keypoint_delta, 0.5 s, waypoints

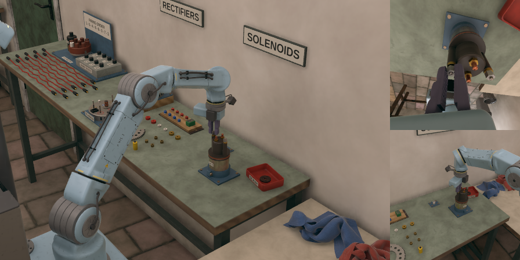R 62 914 1658, 0 100 -1, 88 0 -47, 11. Camera 1080, 0 48 88, 100 1 0

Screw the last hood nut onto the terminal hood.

R503501498491499507509499494
